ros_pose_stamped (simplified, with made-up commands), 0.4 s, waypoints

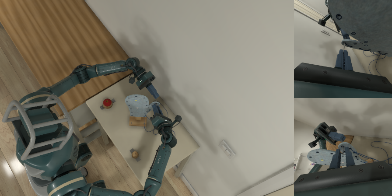R 578 -24 269, 18 93 -31, 62 -35 -70, 15. L 610 35 269, 19 -94 -30, -36 21 -91, 1. Base. Camera 205 -553 1754, 22 36 -91, 89 -45 3
right_pose: {position: {x: 0.5782, y: -0.0237, z: 0.2687}, orientation: {x: -0.779, y: -0.218, z: -0.265, w: 0.525}}
right_gripper: {position: 0.0149}
left_pose: {position: {x: 0.6098, y: 0.0353, z: 0.2690}, orientation: {x: 0.206, y: -0.778, z: 0.592, w: 0.033}}
left_gripper: {position: 0.0010}
base: {forward: 0.0000, left: 0.0000, turn_left: 0.000}

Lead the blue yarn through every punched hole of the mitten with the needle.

right_pose: {position: {x: 0.5784, y: -0.0240, z: 0.2682}, orientation: {x: -0.779, y: -0.218, z: -0.264, w: 0.525}}
left_pose: {position: {x: 0.6027, y: 0.0226, z: 0.2690}, orientation: {x: 0.206, y: -0.779, z: 0.592, w: 0.033}}
left_gripper: {position: 0.0001}
base: {forward: -0.0001, left: -0.0001, turn_left: 0.000}
